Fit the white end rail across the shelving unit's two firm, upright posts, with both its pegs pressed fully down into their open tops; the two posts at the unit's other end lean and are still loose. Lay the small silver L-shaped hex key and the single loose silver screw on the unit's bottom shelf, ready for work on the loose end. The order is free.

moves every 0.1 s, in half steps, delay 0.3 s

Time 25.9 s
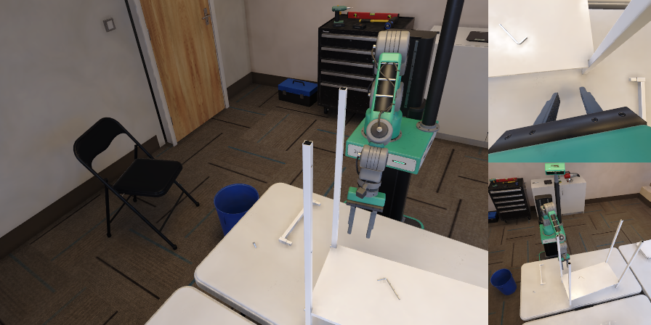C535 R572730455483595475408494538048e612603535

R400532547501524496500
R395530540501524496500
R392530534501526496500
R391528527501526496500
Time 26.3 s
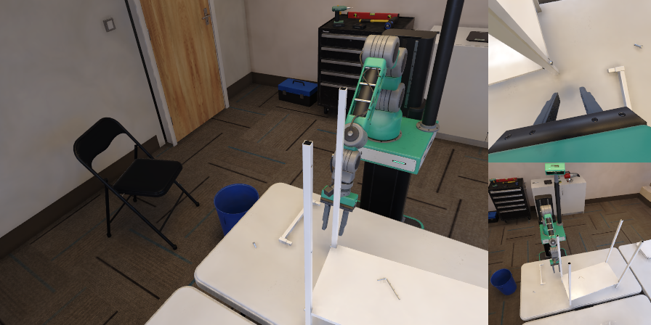C535 R553737466483596478416497554048e603606536

R390528522503526497500
R389528517503526497500
R389528514503528497500
R386526512501528499500
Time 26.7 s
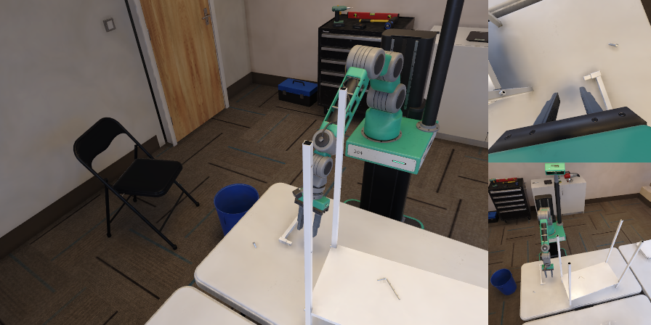C535 R531743472483597482426499568048e591612534

R389524509501528499500
R394524509501526499500
R401522510500524500500
R418518509499520501500
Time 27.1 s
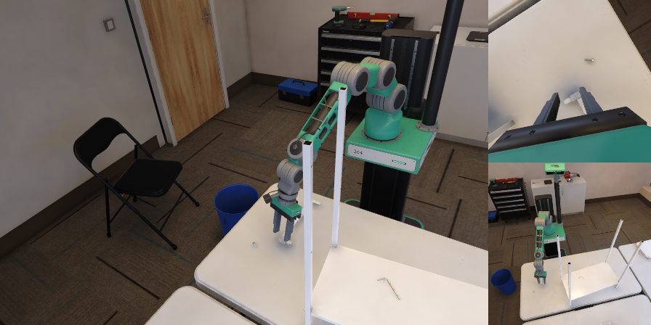C535 R508748475483598488441500580048e579624531

R435514506499516501500
R455508502499512501500
R470506500499508501500
R484502499
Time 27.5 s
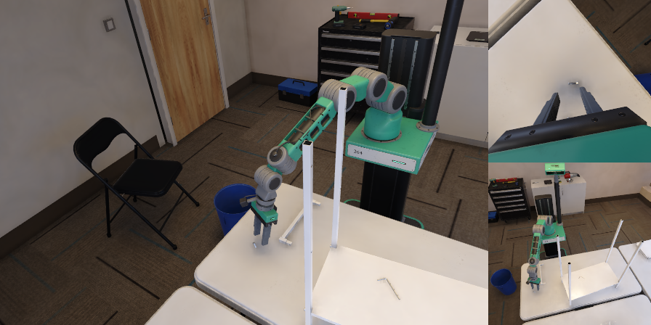C535 R490753477482598491454500589048e569639530

hold
hold
hold
hold
